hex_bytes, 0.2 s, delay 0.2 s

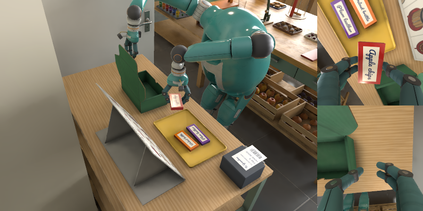R -136 741 1275, -11 99 -5, -49 -1 87, 29, tips 0 -24 145, 12 22 147, -12 22 147. L 93 767 927, 0 100 -1, -100 0 -9, 50, tips 0 34 145, 12 -33 147, -12 -33 146. Base. Camera 888, 1 65 76, 100 -2 0

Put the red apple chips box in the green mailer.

800800800800800800C3D80080080080080080080080080065C8B37F480D8105F7B8B800800800800800800800800800800800800
